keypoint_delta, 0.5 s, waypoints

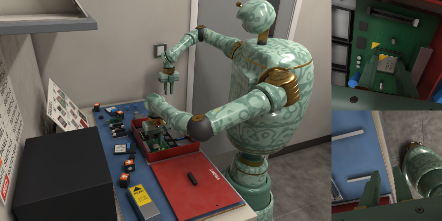R 20 574 1331, 0 100 0, 93 0 37, 22. L -41 664 939, 0 100 0, -93 0 -37, 29. Base. Camera 703, 0 46 89, 100 -1 0

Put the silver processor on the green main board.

R470517508456500498543499501 L500492498486499497514499508 B500500500
